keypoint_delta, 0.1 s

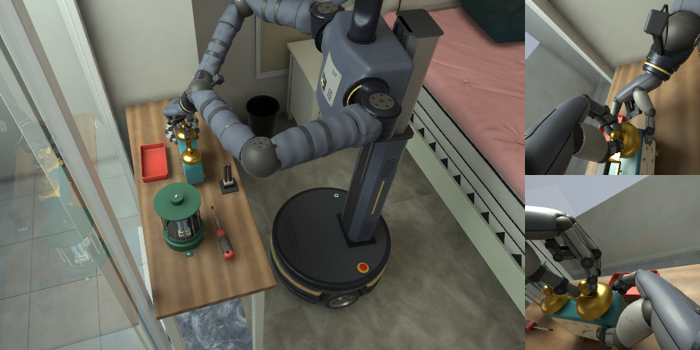R -243 1036 1031, 25 46 -85, -96 0 -29, 52, tips 16 13 124, 24 80 125, 7 80 125, -10 43 56, -22 42 51. L -238 969 1018, 0 100 0, 81 0 -58, 11, tips 15 -33 125, 24 -59 125, 6 -59 126, -10 -42 56, -22 -42 51. Base. Camera 1124, 1 77 64, 100 -1 0

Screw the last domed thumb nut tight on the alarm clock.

R500501500486499495514499504t500530493i499486498m499485497r500500500l500500500 L499500500511501509492501491t501503500i500496500m500497500r500500500l500500500 B500500500
